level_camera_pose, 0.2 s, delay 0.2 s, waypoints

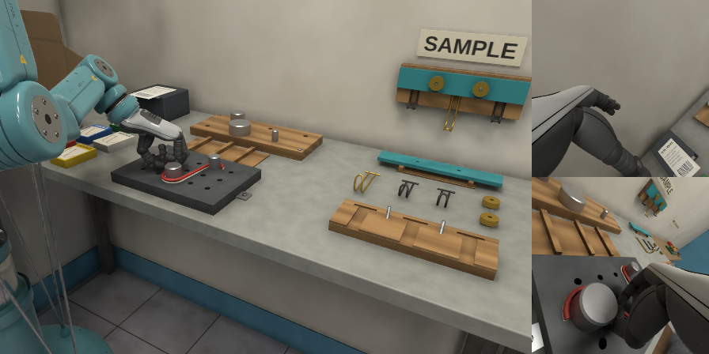R -189 365 742, 7 100 0, 100 -7 3, 0, tips 18 37 106, 19 51 108, 7 45 63. L -309 -31 1114, 0 100 0, -58 0 -81, 96, tips 15 12 123, 21 -106 124, 4 -106 125. Base. Camera 384, 1 45 89, 100 -2 0
R453591435507600500600493503000t500500500i500500500m500500500 L423492529500600500442500419096t500500500i500500500m500500500 B500500500

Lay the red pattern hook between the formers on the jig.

R453590435507600500600493503000t501505498i501494497
